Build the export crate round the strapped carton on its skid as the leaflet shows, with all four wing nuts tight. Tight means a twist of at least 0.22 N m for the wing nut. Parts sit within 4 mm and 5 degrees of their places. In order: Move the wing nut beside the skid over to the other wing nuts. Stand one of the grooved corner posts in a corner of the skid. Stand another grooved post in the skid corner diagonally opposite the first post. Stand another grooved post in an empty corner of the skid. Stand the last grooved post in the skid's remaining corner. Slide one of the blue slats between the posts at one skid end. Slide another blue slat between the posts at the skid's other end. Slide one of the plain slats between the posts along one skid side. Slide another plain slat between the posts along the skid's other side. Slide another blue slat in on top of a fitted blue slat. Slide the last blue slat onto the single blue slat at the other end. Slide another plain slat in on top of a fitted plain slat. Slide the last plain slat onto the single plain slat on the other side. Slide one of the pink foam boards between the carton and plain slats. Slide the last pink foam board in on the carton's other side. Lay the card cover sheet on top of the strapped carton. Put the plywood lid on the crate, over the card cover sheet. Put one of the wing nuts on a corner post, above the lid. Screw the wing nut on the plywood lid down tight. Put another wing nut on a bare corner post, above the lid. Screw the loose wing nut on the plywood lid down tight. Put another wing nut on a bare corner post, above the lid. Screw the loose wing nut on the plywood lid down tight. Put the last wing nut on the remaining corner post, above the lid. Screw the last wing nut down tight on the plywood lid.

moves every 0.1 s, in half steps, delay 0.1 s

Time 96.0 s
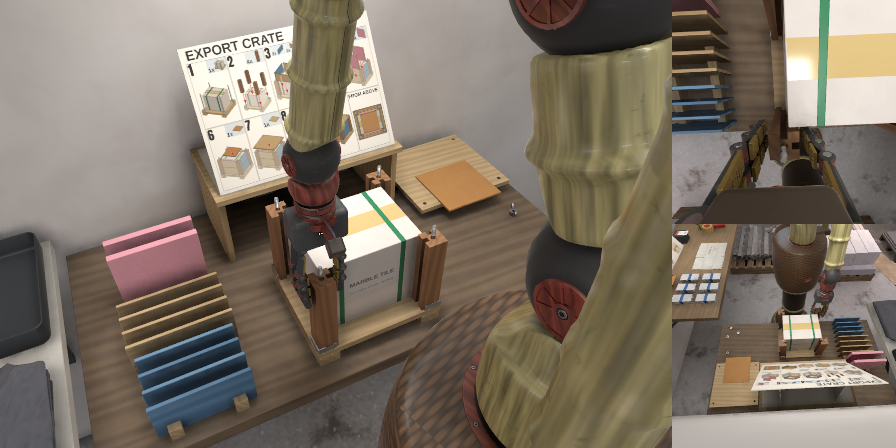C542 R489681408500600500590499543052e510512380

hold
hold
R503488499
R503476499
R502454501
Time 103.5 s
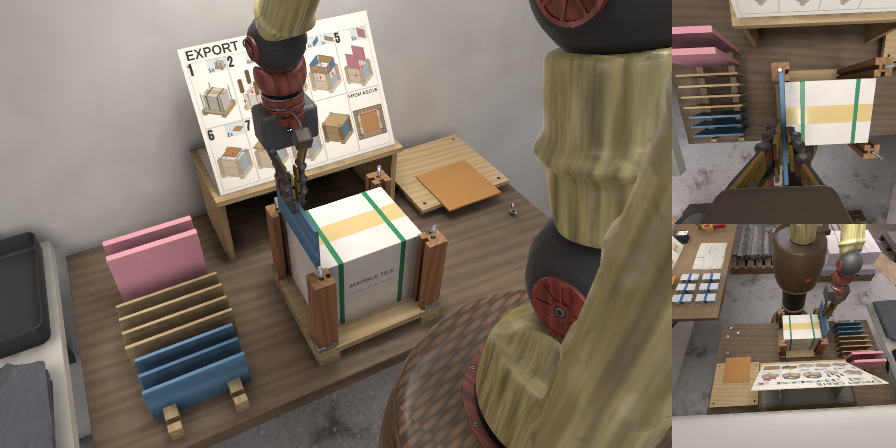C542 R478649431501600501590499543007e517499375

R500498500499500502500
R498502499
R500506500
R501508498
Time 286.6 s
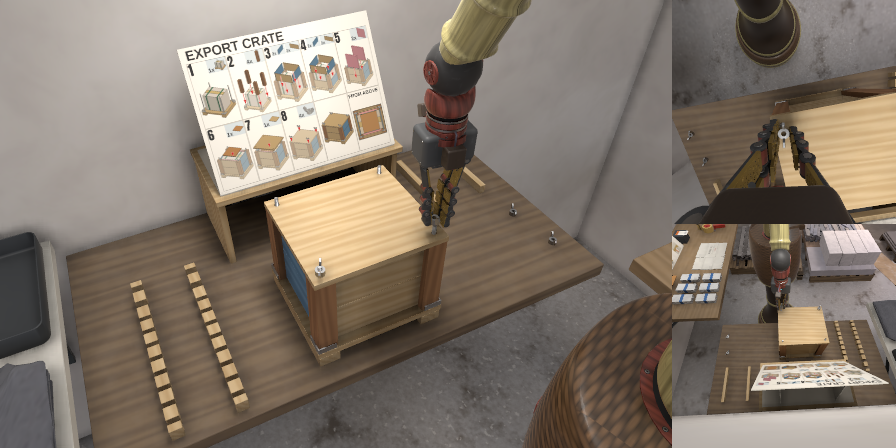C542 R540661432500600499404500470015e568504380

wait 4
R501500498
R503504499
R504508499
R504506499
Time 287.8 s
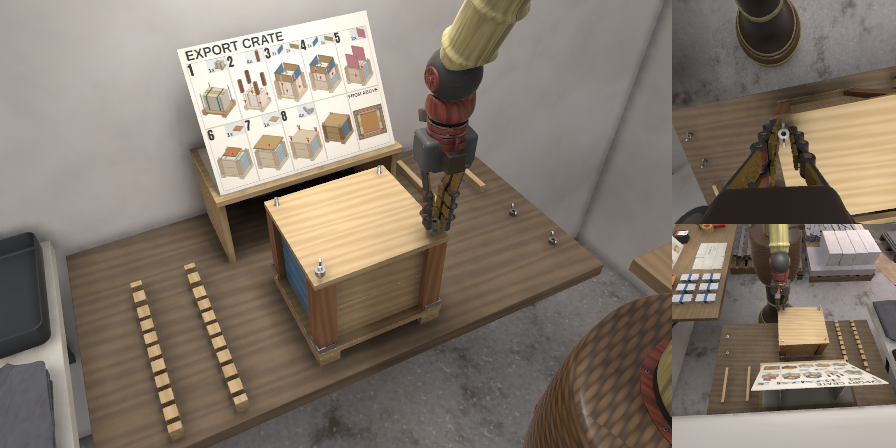C542 R540663432500600499404500471015e568506382

R501508498
R501508498
R501506498
hold
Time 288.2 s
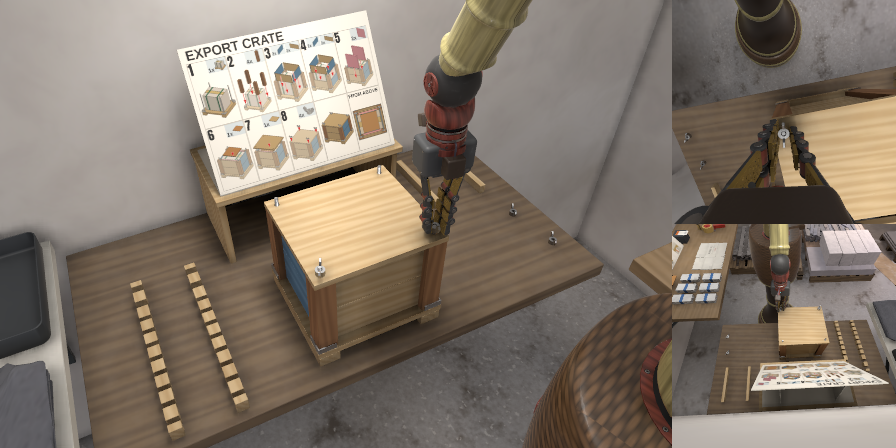C542 R540665432500600499404500470015e567507383

R501496498
hold
hold
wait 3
R500498500501546498500
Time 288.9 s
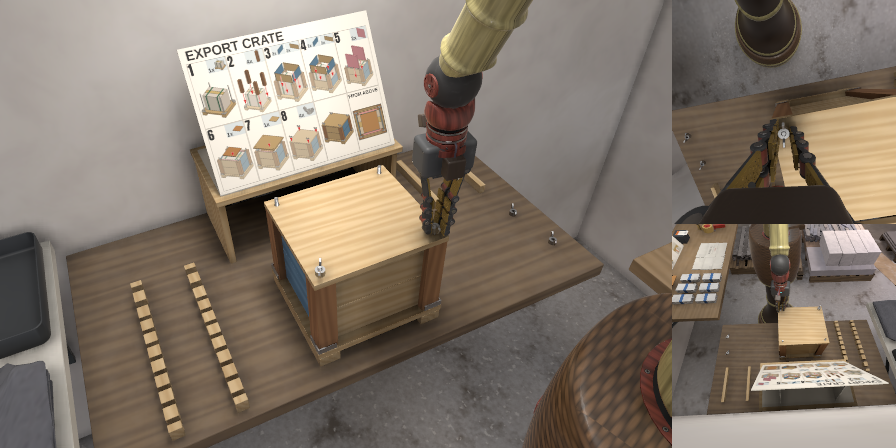C542 R540666432500600499404500470015e567508383

R501498498501592498500
R501498498503618499500
R501498498503620499500
R501498498500620500500
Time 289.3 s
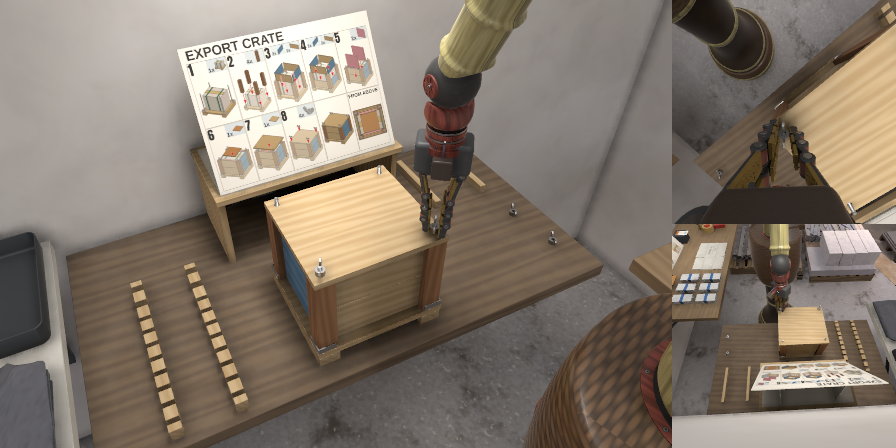C542 R540666432501600500408501540015e567508383

R501498498500622500500
R501498498500622500500
R501498498500622500500
R501498496500620500500
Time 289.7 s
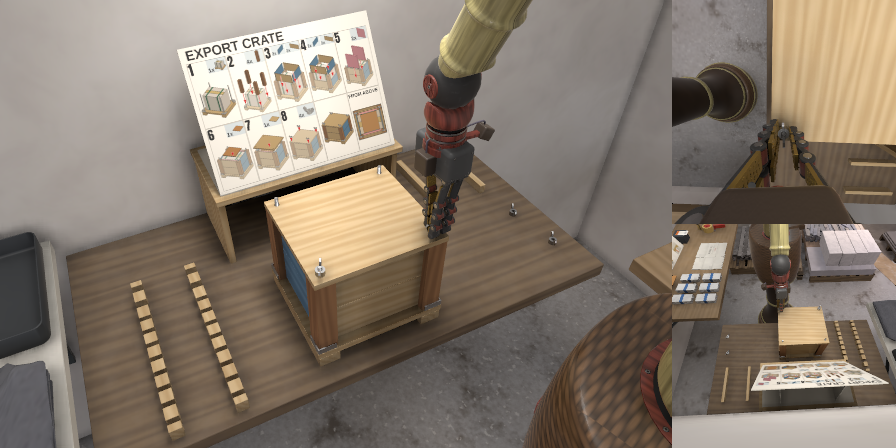C542 R540666432500600500459501591015e567508383

R501498496500612500510
R501498496500574500500
R501498496500532500500
hold
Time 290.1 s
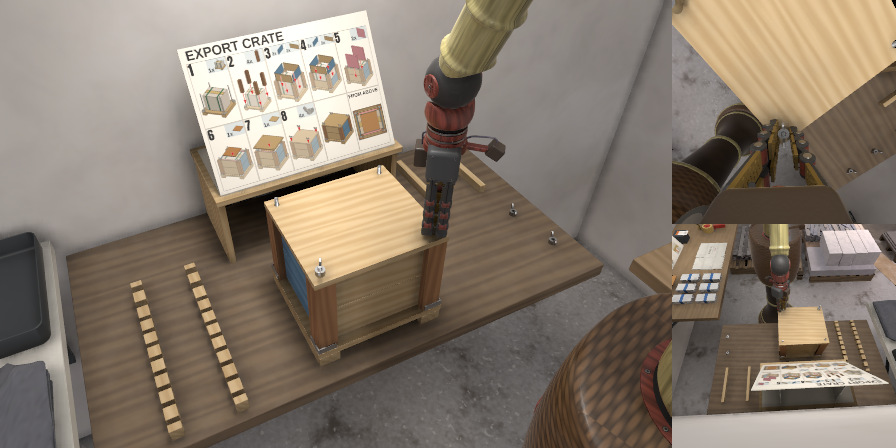C542 R541666432500600500521500598015e567508383

hold
hold
hold
hold
R480488504
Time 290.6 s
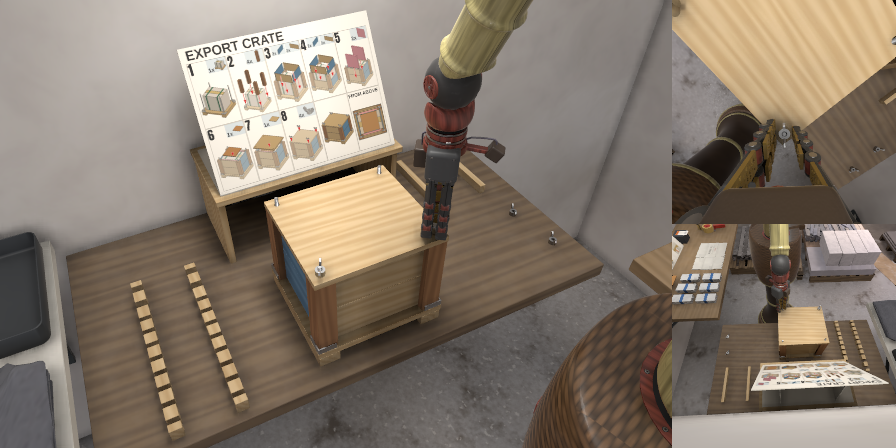C542 R540666432500600499522501598026e567508383

R459480509500500500474
R445478511
R452488509
R474494508
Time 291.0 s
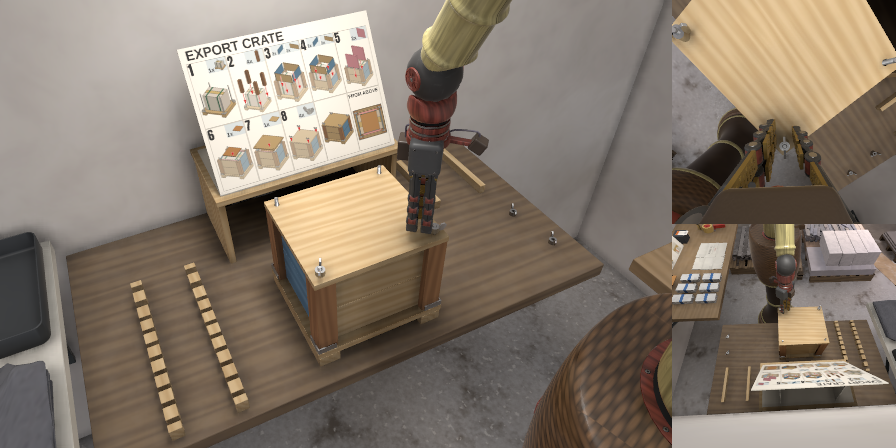C542 R533663434501600499522501598026e564508382

R502496511
R534496524
R558496533
R581498517
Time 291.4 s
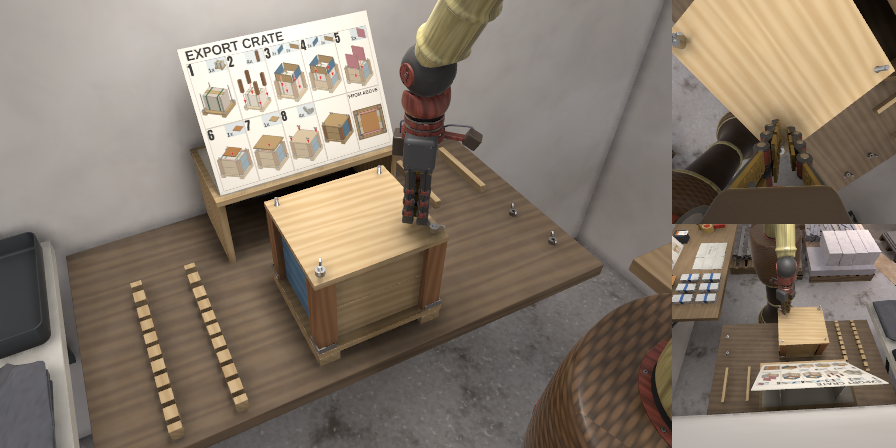C542 R533663437501600499522501598006e564509383

R590496491
R575498456
R543496437
R496498431
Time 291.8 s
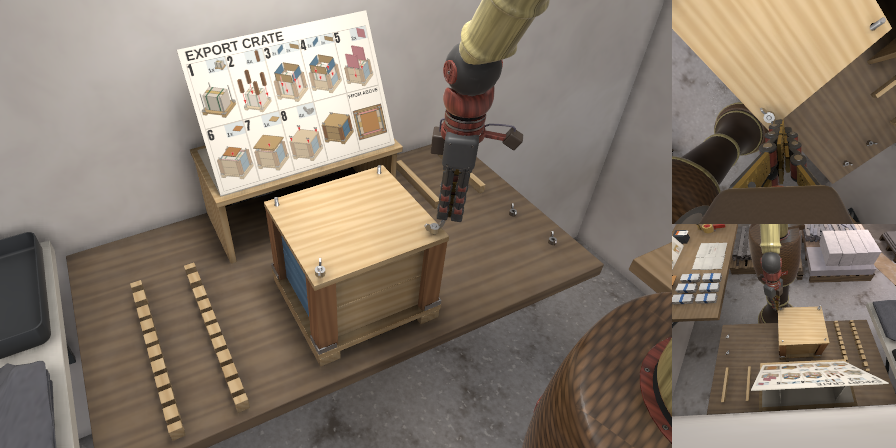C542 R549663433499600500522500598000e573505382

R456500443
R426500470
R415500502
R427498538
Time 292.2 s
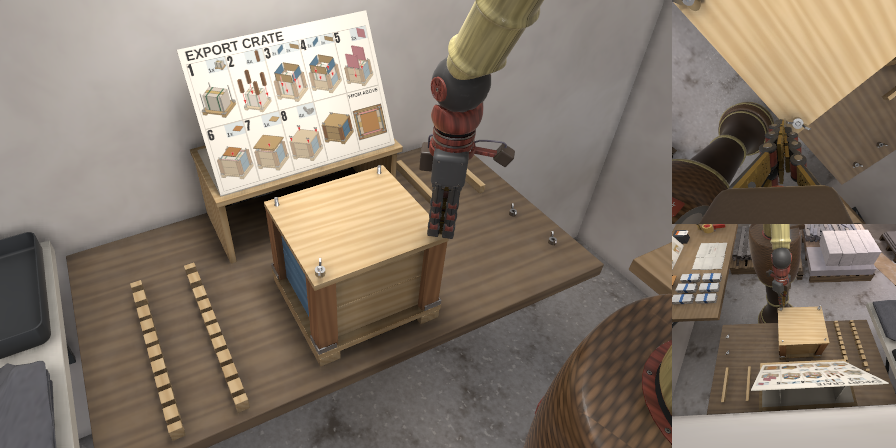C542 R538663427501600500522500598000e566505379

R452498559
R499496565
R540496554
R575494528
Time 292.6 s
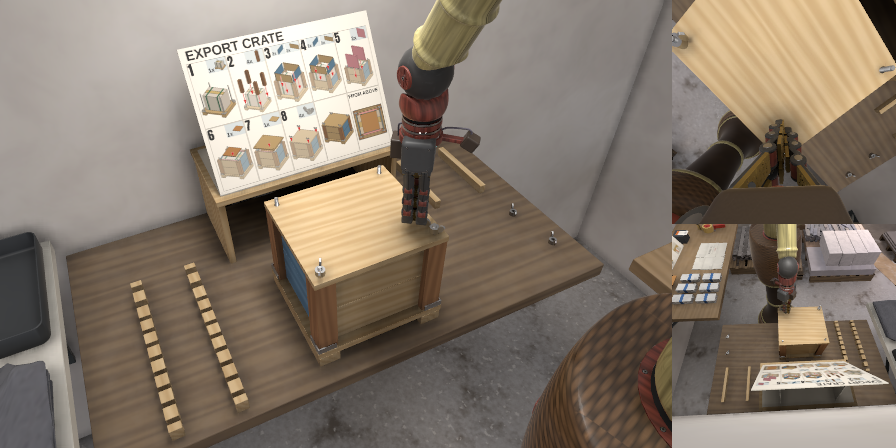C542 R533664437501600499522501598000e563509383

R589494499
R580498464
R554498442
R509500431
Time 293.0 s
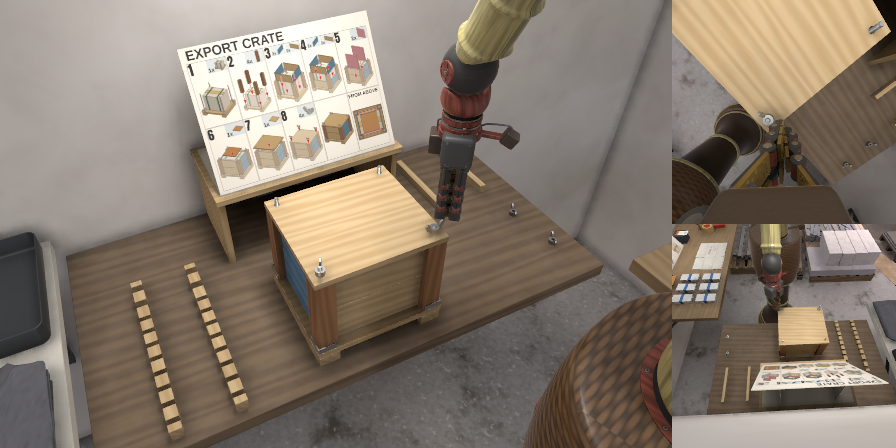C542 R549663434499600500522501598000e572505383

R471500437
R436500459
R417498490
R419498527
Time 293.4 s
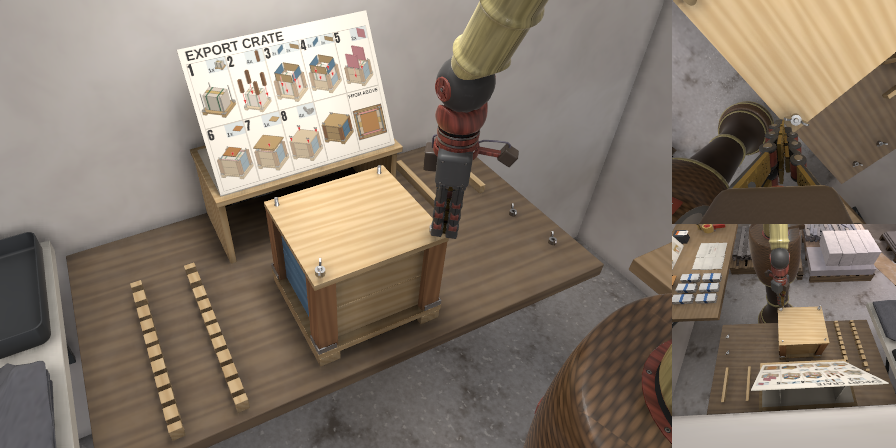C542 R539664426501600500522500598000e566505379

R442498552
R484496564
R525496562
R565496537
